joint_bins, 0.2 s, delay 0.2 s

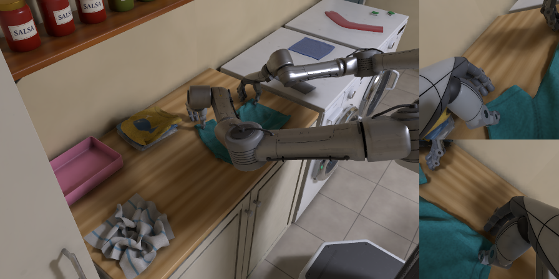R joints 50 31 -56 88 32 -65 58, 743 -86 23, -2 10 -99, 99 13 0, 39, tips 14 23 134, 25 78 136, 6 78 135, -12 79 132. L joints 62 38 -66 71 70 -43 16, 803 153 22, -5 -9 -99, -86 51 -1, 40, tips 14 -23 134, 25 -79 135, 7 -79 135, -11 -79 132. Torso joints 769. Base. Camera 54 969 915, 49 -56 -67, -76 -65 0

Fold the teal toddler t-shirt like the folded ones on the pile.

128 128 128 128 128 128 128 97 128 128 128 128 128 128 128 128 128 128 128 128 128 128 128 127 129 128 127 98 128 128 128 128 128 128 128 128 128 128 128 128 128 128 128 128
